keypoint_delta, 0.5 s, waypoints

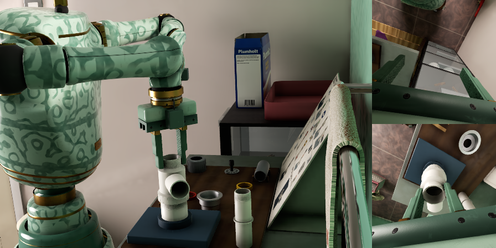R -53 341 988, 0 100 0, 90 0 44, 40. L -54 360 1588, 0 100 0, 14 0 99, 110. Base. Camera 514, -2 26 97, 100 6 0

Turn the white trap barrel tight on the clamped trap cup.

R500480500508500504492500496 L500500500500501501500501501 B500499500
